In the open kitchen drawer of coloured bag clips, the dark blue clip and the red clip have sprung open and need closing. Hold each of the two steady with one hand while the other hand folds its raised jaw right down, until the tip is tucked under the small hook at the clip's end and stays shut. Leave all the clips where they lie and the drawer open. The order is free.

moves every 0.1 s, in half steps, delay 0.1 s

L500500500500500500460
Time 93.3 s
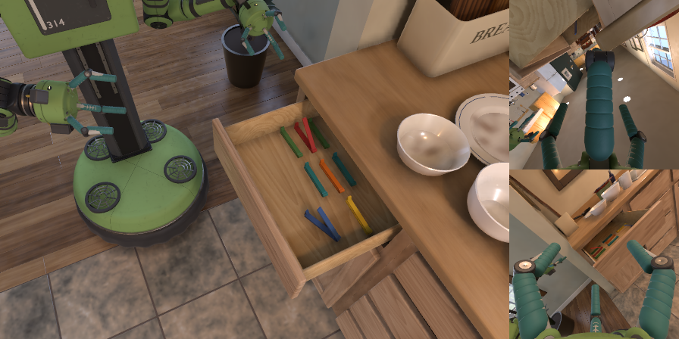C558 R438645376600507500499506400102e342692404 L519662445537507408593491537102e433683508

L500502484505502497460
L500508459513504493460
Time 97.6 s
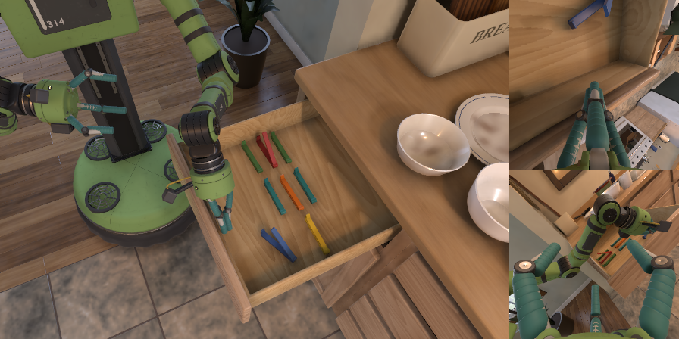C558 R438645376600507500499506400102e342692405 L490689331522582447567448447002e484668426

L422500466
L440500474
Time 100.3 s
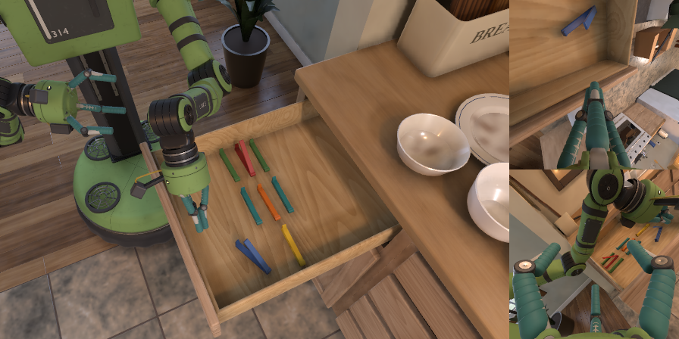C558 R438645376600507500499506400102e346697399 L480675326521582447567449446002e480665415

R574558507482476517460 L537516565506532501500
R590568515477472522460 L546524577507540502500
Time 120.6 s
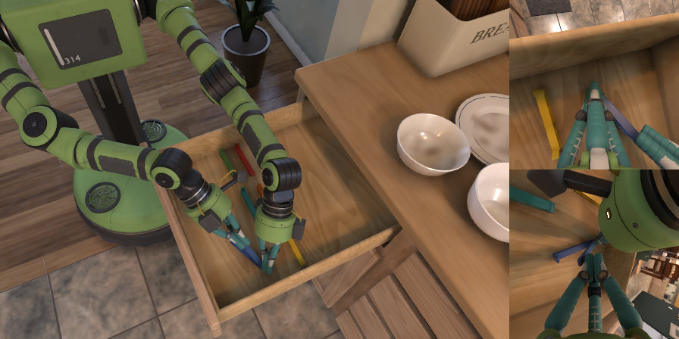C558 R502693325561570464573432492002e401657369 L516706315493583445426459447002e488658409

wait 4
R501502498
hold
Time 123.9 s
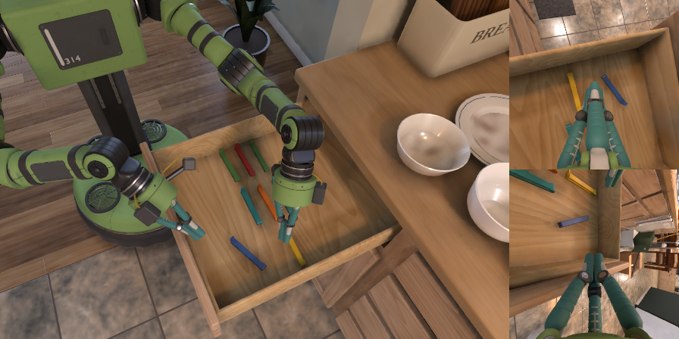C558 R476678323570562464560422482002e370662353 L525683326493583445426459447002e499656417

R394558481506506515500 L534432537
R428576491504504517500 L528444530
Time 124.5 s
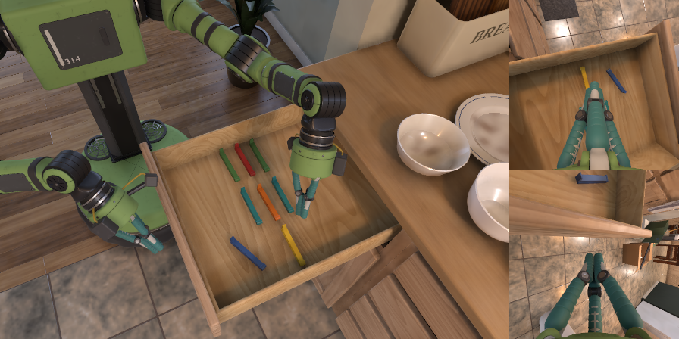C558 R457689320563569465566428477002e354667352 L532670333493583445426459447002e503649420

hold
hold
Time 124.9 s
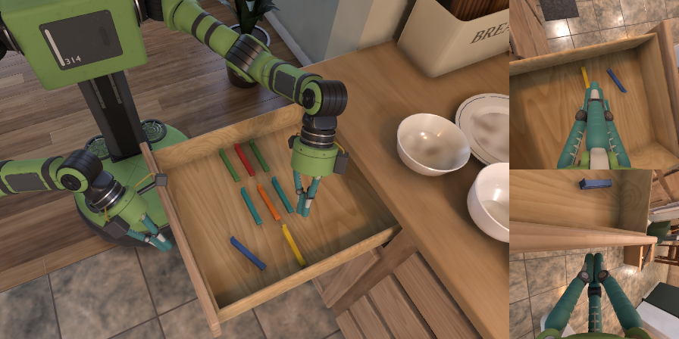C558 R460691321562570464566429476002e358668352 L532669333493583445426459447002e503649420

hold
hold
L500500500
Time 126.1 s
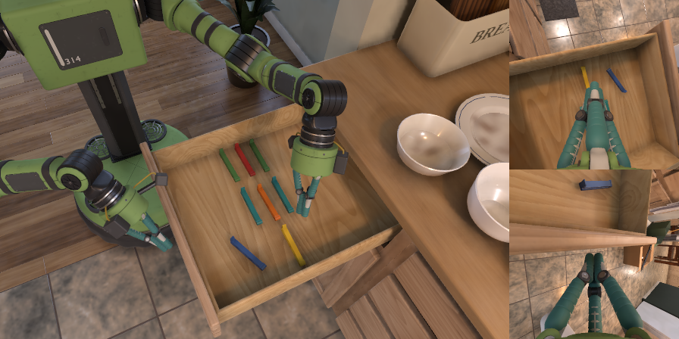C558 R461691322563570465566429476002e358668352 L532669333493583445426459447002e503649420

R558502527
R579500538
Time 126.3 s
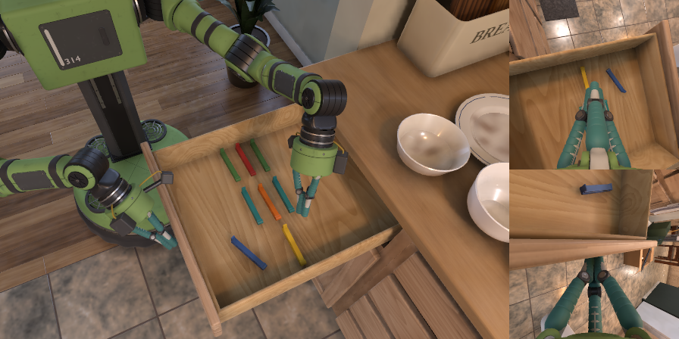C558 R464691323562570464566429476002e360668352 L532669333493583445426459447002e503649420

R598500546
R609500551
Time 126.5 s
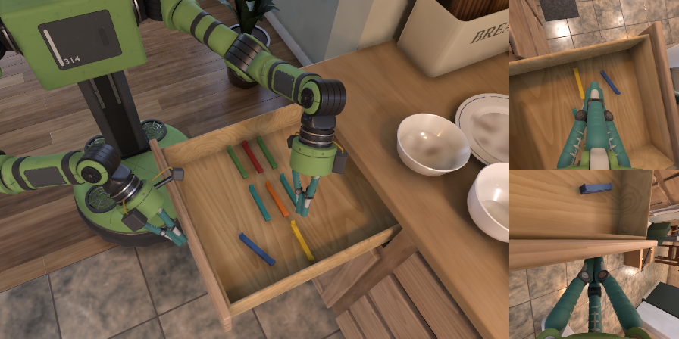C558 R470691326562570464566429476002e366667353 L532669333494583445426459447002e503649420

R612500555
R612500555
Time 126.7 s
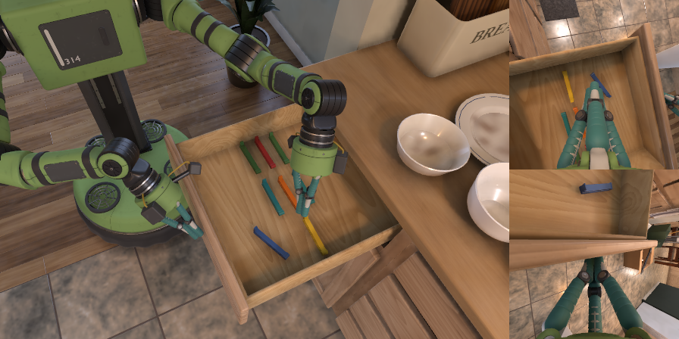C558 R479691330562570464566429476002e373667355 L532669333493583445426459447002e503649420

R610500555
R603500551
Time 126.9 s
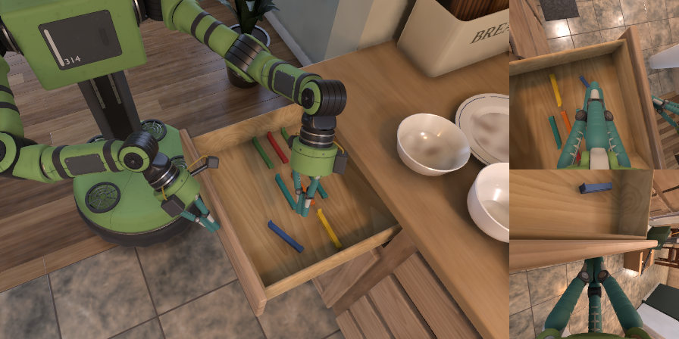C558 R487691334562570464566429476002e382665358 L532669333493583445426459447002e503649420

R594500547
R575500537
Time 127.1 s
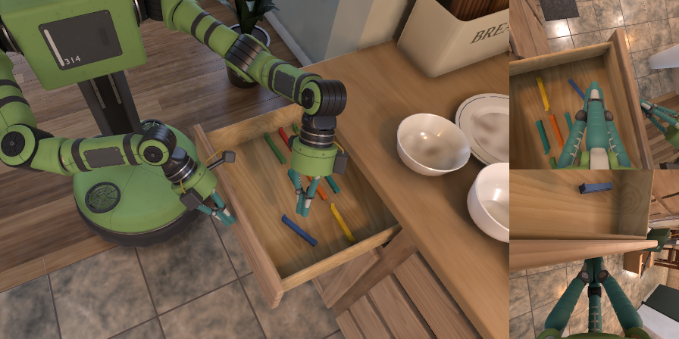C558 R496691338562570464566429476002e390664362 L532669333493583445426459447002e503649420

R557498529
R533498519
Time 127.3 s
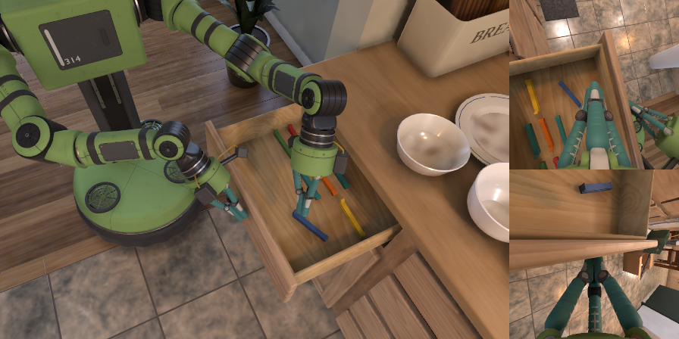C558 R502691341562570464566429476002e396662366 L532669333493583445426459447002e503649420

hold
hold
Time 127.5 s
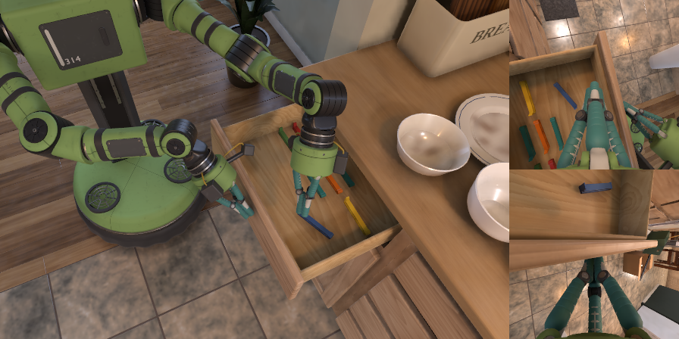C558 R504691342562570464566429476002e400661369 L532669333493583445426459447002e503649420

hold
R482496492
R456492482500498498540 L500500500500500500540
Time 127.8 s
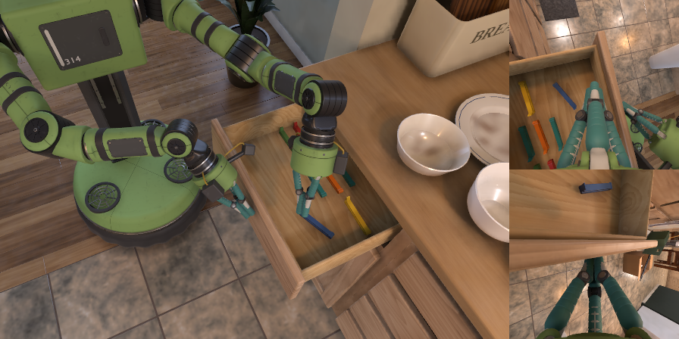C558 R504691342562570464566429476002e400661369 L532669333493583445426459447002e503649420

R428482466500500500540e430518451 L500500500500500500540
R411472458500500500540 L498500499500500500540
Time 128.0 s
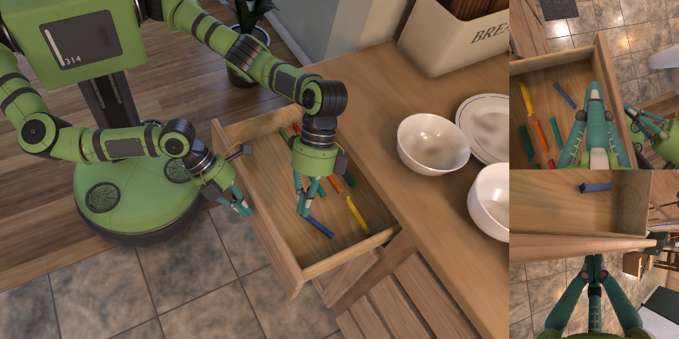C558 R502691342562570464566429477004e397661367 L532669333493583445426459447003e503649420

R416462459500500500540 L498500500500500500540
R430458466500500500540 L500500502500500500540
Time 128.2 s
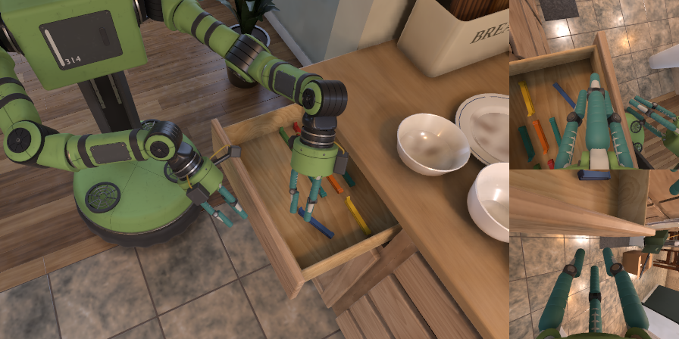C558 R495689338563569464566429477044e391663363 L532669333493583445426459447041e503649420

R455468478500500500540 L502500501500500500540
R476482487500500502521 L502500500500500500534
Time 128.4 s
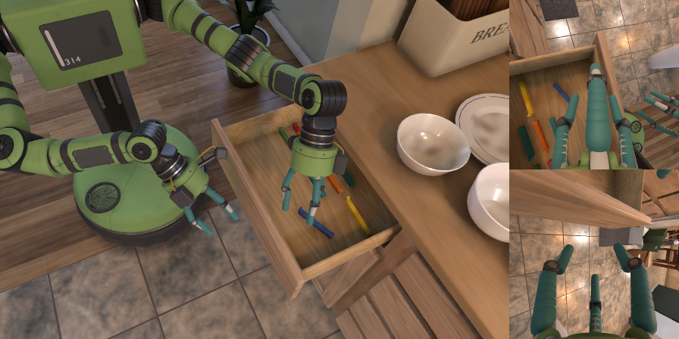C558 R489686335563569464566428477081e385663359 L532669333493583445426459447067e503649420

R493494496
hold
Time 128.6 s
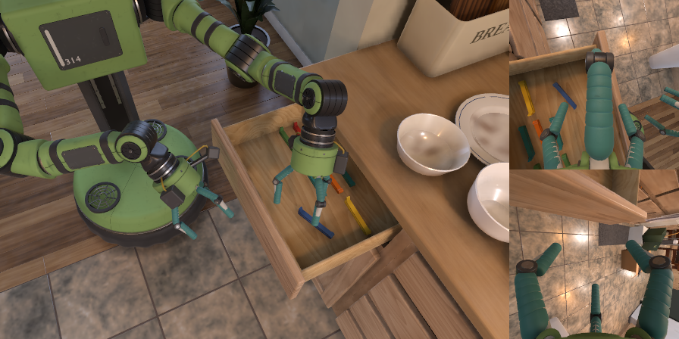C558 R486683334563569464566428477102e383662358 L532669333493583445426459447102e503649420

L500500500
hold
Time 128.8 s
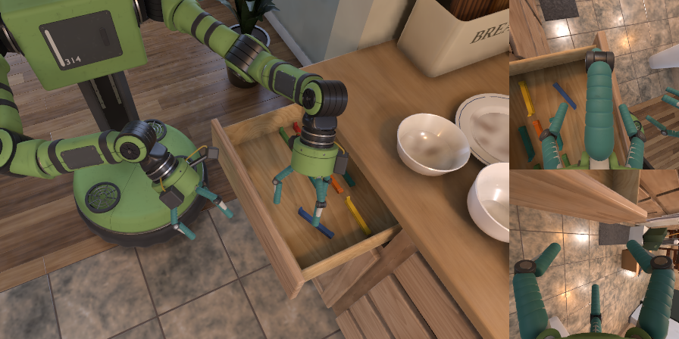C558 R486683334562570464566429477101e383661357 L532669333493583445426459447101e503649420

hold
hold
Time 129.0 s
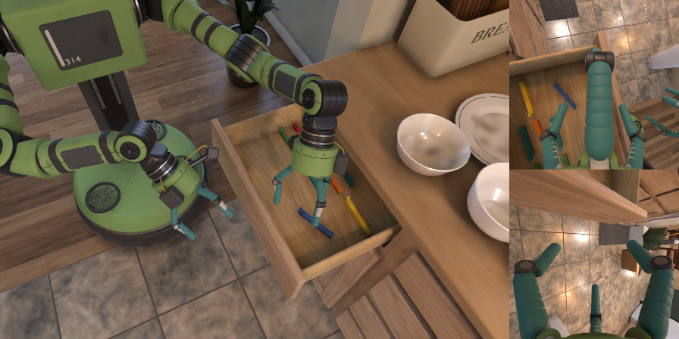C558 R486683334562570464566429477101e383661358 L532669333493583445426459447101e503649420

hold
hold
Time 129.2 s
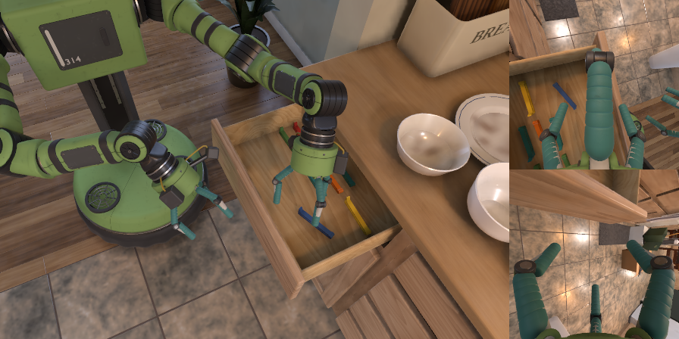C558 R486683334562570464566429477101e383661358 L532669333493583445426459447101e503649420

hold
hold
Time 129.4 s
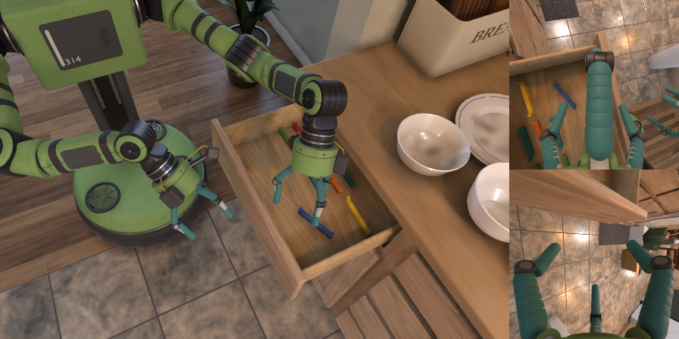C558 R486683334562570464566429477101e383661358 L532669333493583445426459447101e503649420

done
